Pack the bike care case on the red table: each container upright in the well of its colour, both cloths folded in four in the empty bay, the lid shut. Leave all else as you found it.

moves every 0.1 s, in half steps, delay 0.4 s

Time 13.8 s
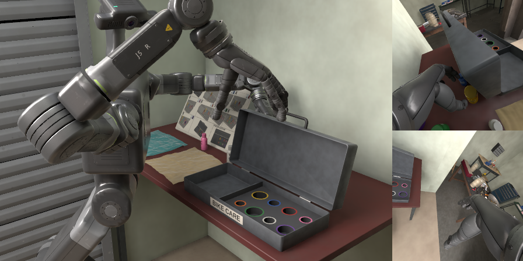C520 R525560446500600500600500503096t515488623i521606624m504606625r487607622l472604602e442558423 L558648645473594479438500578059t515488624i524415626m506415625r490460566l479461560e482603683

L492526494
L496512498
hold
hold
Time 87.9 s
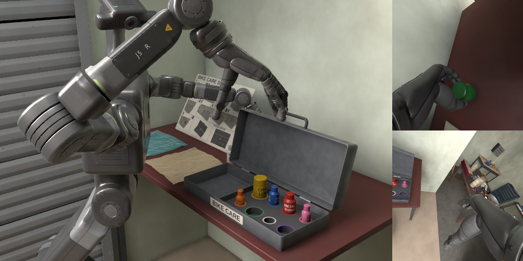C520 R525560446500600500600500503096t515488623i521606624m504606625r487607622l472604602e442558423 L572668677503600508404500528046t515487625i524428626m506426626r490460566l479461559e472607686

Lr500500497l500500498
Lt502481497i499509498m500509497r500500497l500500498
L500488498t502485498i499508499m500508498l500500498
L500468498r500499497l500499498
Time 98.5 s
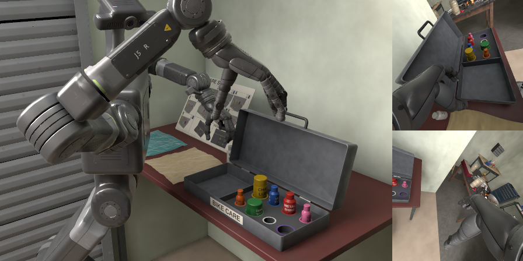C520 R525560446500600500600500503096t515488623i521606624m504606625r487607622l472604602e442558423 L517641625491598481411500545060t515490625i524416625m506416626r490459566l479461559e443581693

L538528570506466500500
L560536548506466500500
L572546534506468500500
L560556520506476500500
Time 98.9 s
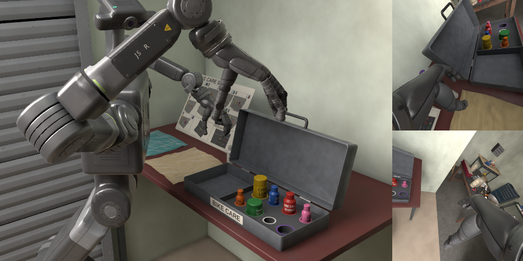C520 R525560446500600500600500503096t515488623i521606624m504606625r487607622l472604602e442558423 L516643646495598481403500526060t515490625i524416625m506416626r490459566l479461559e429568689

L538560510504484498500
L518550504
L506536500
L504520498502498500500
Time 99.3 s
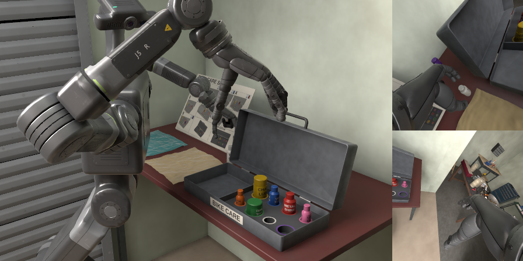C520 R525560446500600500600500503096t515488623i521606624m504606625r487607622l472604602e442558423 L528652656499599484400499502060t515490625i524416625m506416626r490459566l479461559e436573691

L502510498
L502502500500500500500
hold
hold
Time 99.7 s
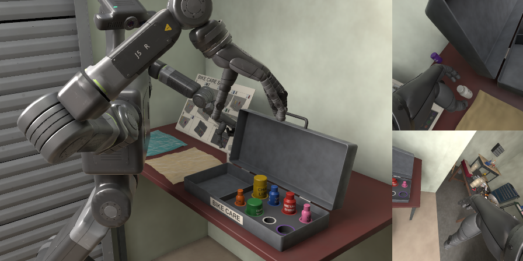C520 R525560446500600500600500503096t515488623i521606624m504606625r487607622l472604602e442558423 L532661657500599485400500498060t515490625i524416625m506416626r490459566l479461559e442581693

hold
hold
L504500498
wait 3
Lt500496500i500505500m500505500
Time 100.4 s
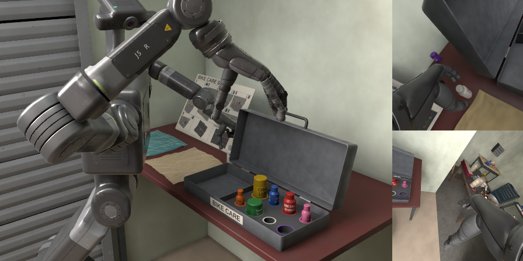C520 R525560446500600500600500503096t515488623i521606624m504606625r487607622l472604602e442558423 L532662657500599486400500497060t515490625i524416625m506416626r490459566l479461559e443582693

hold
Lt500496500i500505500m500505500
Lt500496500i500505500m500506500
Lt500496500i500505500m500506500
Lt500496500i500505500m500506500
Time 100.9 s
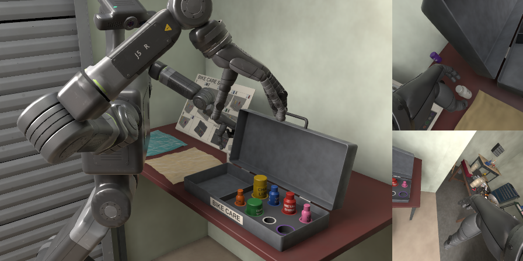C520 R525560446500600500600500503096t515488623i521606624m504606625r487607622l472604602e442558423 L532663657500599486400500497055t515489625i524419625m506418626r490459566l479461559e443582693

Lt500496500i500505500m500506500
Lt499496500i500505500m500506500
Lt499495500i500505500m500506500
Lt500495500i500505500m500506500
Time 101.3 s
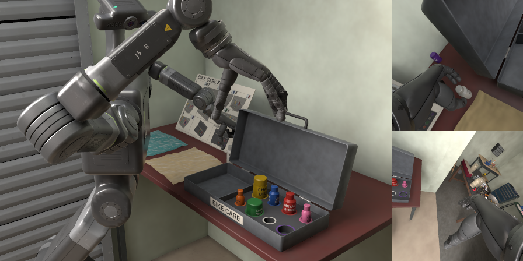C520 R525560446500600500600500503096t515488623i521606624m504606625r487607622l472604602e442558423 L532663657500599486400500497045t515485625i524424625m506425626r490459566l479461559e443582693

Lt500495500i500506500m500506500
Lt500495500i500506500m500506500
Lt500494500i500506500m500506500
Lt500494500i500506500m500506500
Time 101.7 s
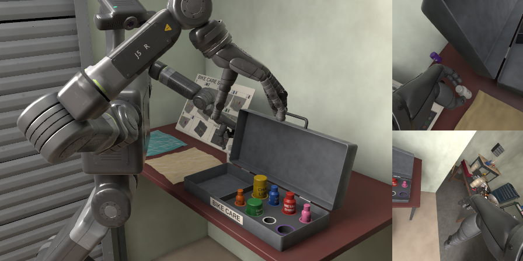C520 R525560446500600500600500503096t515488623i521606624m504606625r487607622l472604602e442558423 L532663657500599486400500497034t515480625i524430625m506432626r490459566l479461559e443582693

Lt500494500i500506500m500506500
Lt500499500i500506500m500501499
hold
Lt500491498i499503499m500505498r500500499
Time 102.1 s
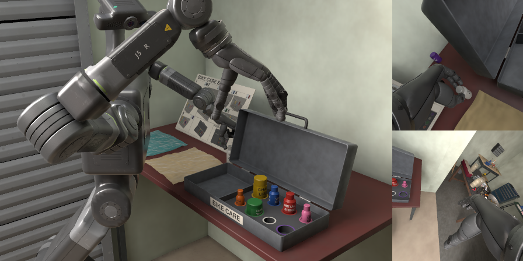C520 R525560446500600500600500503096t515488623i521606624m504606625r487607622l472604602e442558423 L532663657500599486400500497020t515473625i524438626m506440626r490459566l479461559e443582693

Lt501485496i498504498m500508497r500500497l500500498
Ll501500497
Lr499500497
Lt501488497i499505498r499500497l501499497
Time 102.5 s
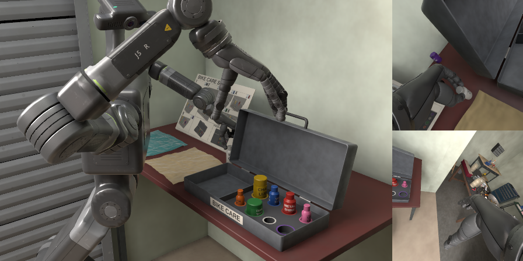C520 R525560446500600500600500503096t515488623i521606624m504606625r487607622l472604602e442558423 L532662657500599486400500497015t515473625i525443626m506442626r490459566l479461559e443582693

Lr500500497
hold
Lr500499497l500500498
L500488500
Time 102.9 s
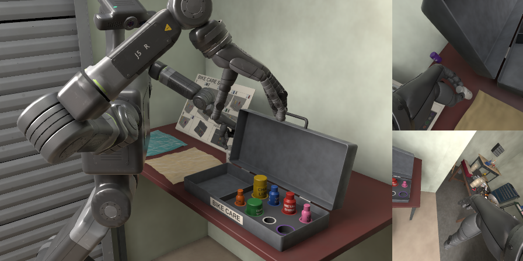C520 R525560446500600500600500503096t515488623i521606624m504606625r487607622l472604602e442558423 L532663657500599486400500497013t515470625i524442626m507442626r490459563l479461556e443582693

L500466500500502500500
L490440498500506500500r500499498l500499498
L472420492498514500500
L454418484498524500500t500486496i499506498m499507497r500499498e444442486
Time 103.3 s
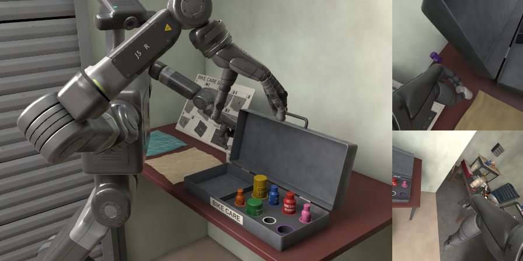C520 R525560446500600500600500503096t515488623i521606624m504606625r487607622l472604602e442558423 L532662657500599486400500497013t516471625i524442626m507443626r490459559l479460554e443582693

L440426474496532502500t500485496m499508497l500499499
L442444460494536502500t500483495i498507498
L458464442494536502500i498507497
L476476424494536502500m499509496
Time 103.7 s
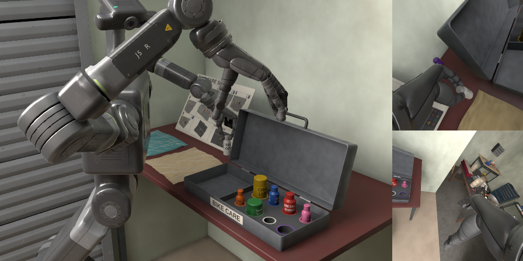C520 R525560446500600500600500503096t515488623i521606624m504606625r487607622l472604602e442558423 L528649655500599485400500504013t516471625i524442626m507443626r490458557l478459552e438575692

L494482408494536502500
L508486398496530502500
L514490394498522502500
L520492396498514502500
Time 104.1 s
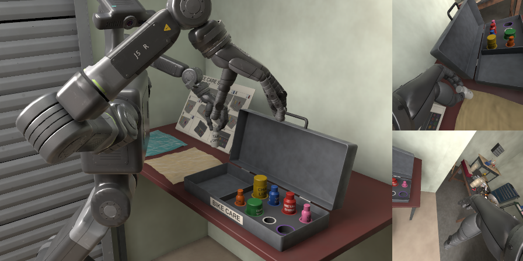C520 R525560446500600500600500503096t515488623i521606624m504606625r487607622l472604602e442558423 L516638645495598483404500529013t515470625i524442625m506442626r490458556l478458551e428566688

L528494396t500488497i499505499m500506498
L534496398500496500500
L540494400502490498500
L544494398504488496500i499506498m500507497e646598444
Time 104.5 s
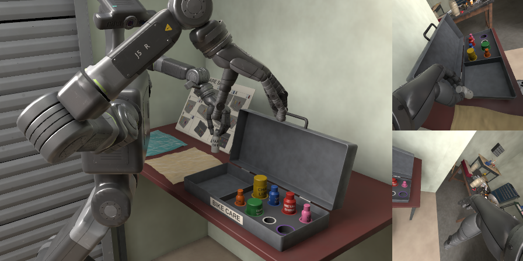C520 R525560446500600500600500503096t515488623i521606624m504606625r487607622l472604602e442558423 L518636623490598483412500548013t515470625i524442625m506443626r490458556l478458551e439576692

L544496400504488498500
L546496400504488498500t499487496m500508496
L546496402502486498500t499486496i499507497
L544498402502486498500t500485495
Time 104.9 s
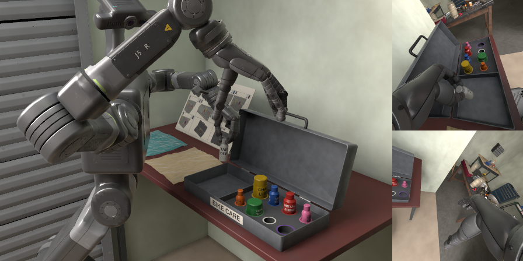C520 R525560446500600500600500503096t515488623i521606624m504606625r487607622l472604602e442558423 L525635602491598483411500545013t515470625i524442626m506442627r490458556l478458551e465601689

L542500404502486498500t500484495m499509496
L542500404502484498500
L542502404502484498500
L542506404502482500500e560498392
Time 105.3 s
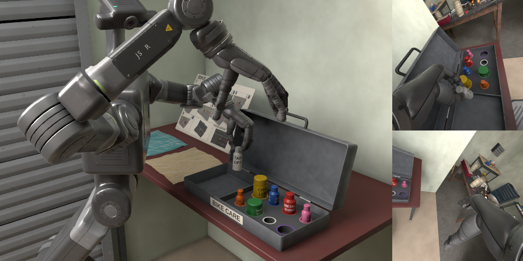C520 R525561446500600500600500503096t515488623i521606624m504606625r487607622l472604602e442558423 L535634580494599484407500536013t515470625i524443625m506443626r490458556l478458551e493614672

L542510404500480500500
L540520408500482498500
L534534412500482498500
L524548430500486498500
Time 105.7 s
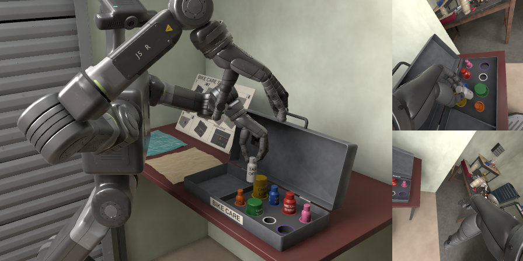C520 R525561445500600500600500503096t515488623i521606624m504606625r487607622l472604602e442558423 L544635559496599486403500525012t515470625i524443625m506443626r490458556l478458551e512618648

L512562460
L504560486498498500500
L500548500498498500500e492518500
L500528502
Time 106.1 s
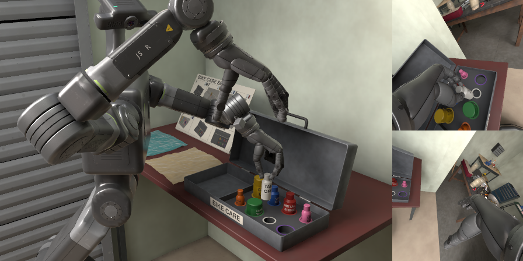C520 R526561445500600500600500503096t515488623i521606624m504606625r487607622l472604602e442558423 L553641540498599486401500512012t515470624i524443625m506443626r490458556l478458551e520618626

L500514502
L500506502
hold
hold
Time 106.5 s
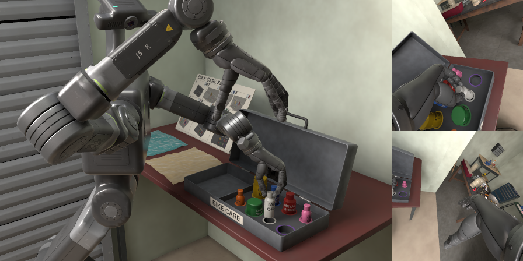C520 R525561446500600500600500503096t515488623i521606624m504606625r487607622l472604602e442557423 L554652536499599486400500509012t515470624i524443625m506443626r490458556l478458551e518624622

hold
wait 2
L498496504
hold
L498498502
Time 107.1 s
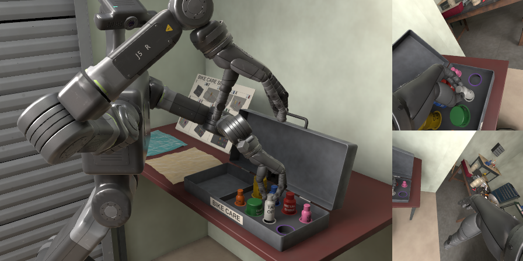C520 R525561446500600500600500503096t515488623i521606624m504606625r487607622l472604602e442558423 L554653536499599486400500509012t515470624i524443625m506443626r490458556l478458551e518624622

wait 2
L500506500508500498500
L500512498512500494500
L500512498510500494500
L500512500
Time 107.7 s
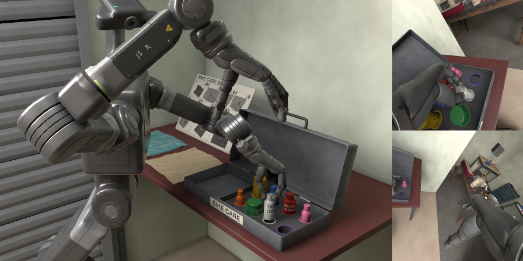C520 R525561445500600500600500503096t515488623i521606624m504606625r487607622l472604602e442558423 L554653536499599486400500509012t515470624i524443625m506443626r490458556l478458551e518624622

L500514502
L500518504
L500518504
L500516502
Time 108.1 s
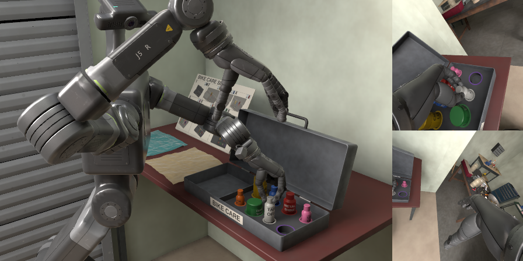C520 R525561445500600500600500503096t515488623i521606624m504606625r487607622l472604602e442558423 L554656536502600493400502509012t515470624i524443625m506443626r490458556l478458551e518624620

L500512502
L500508502
L500504502
hold
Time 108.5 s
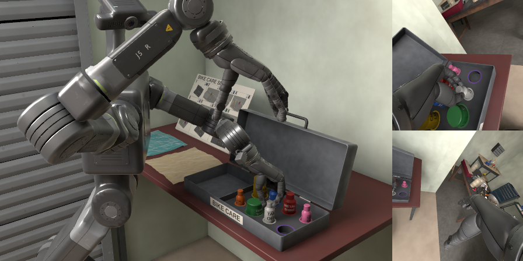C520 R525561446500600500600500503096t515488623i521606624m504606625r487607622l472604602e442557423 L554660536502600492400502509012t515470624i524443625m506443626r490458556l478458551e517626620

hold
Lt500488497i498505498m500507497
Lt500496499i499502499m500502499
Lt500501500i500499500m500499500
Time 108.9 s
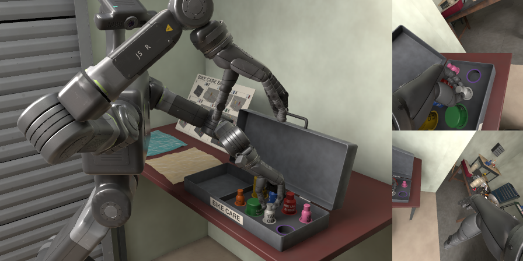C520 R525561445500600500600500503096t515488623i521606624m504606625r487607622l472604602e442558423 L554662536502600493400502509012t515470624i524443625m506443626r490458556l478458551e517627620

Lt500501500m500499500
Lt500502500i500498500m500498500
Lt500502500i500498500m500498500
Lt500505500i500493500m500493500r500501501l500501501
Lt500506500i500491500m500490499r500503503
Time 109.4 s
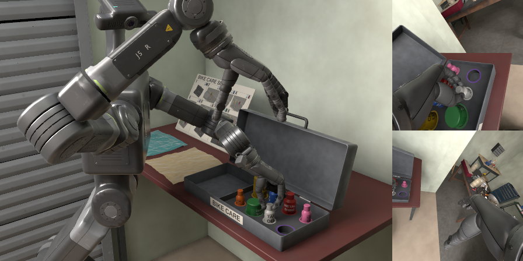C520 R525561445500600500600500503096t515488623i521606624m504606625r487607622l472604602e442558423 L554662536502600493400502509014t515471625i524442625m506442626r490458556l478458551e517627620

Lt500502500r500502506l501502505
Ll501501503
Lm501499500r500500503l500501503
Lr500500502l500501504
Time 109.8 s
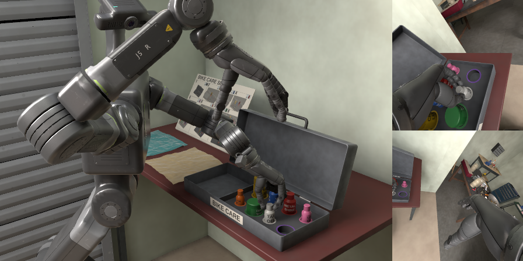C520 R525561445500600500600500503096t515488623i521606624m504606625r487607622l472604602e442558423 L554662536502600493400502509021t515474625i524439625m506438626r490458556l478458551e517627620

Lr500500502
Lr500500502l501500503
Lr500500502
Lr500500502
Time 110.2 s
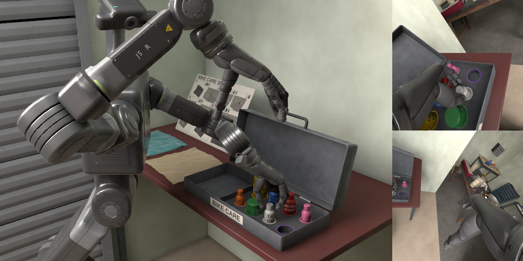C520 R525561445500600500600500503096t515488623i521606624m504606625r487607622l472604602e442558423 L554662536502600493400502509031t515476625i524431625m506430625r490460562l478460555e517627620

hold
L500496502t500502500i499497500m500498500
L500476502t500507500i499492500m500493500
L498454504t500512500i500487500m500488500
L492434520500504502500e514468514
L484426540498508504500e512466538
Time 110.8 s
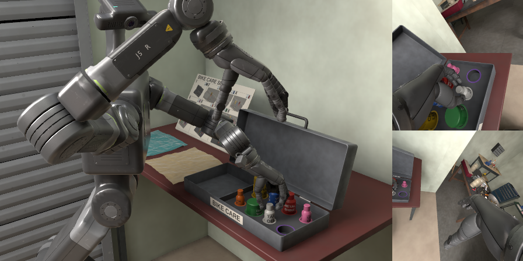C520 R525561445500600500600500503096t515488623i521606624m504606625r487607622l472604602e442558423 L554662536502600493400502509031t515476625i524431625m507430625r490460566l479461559e517627620

L472440568498514504500e498478570
L462460590496518502500e480490596
L460474600496518502500e466494608
L458482600496518504500e456492610
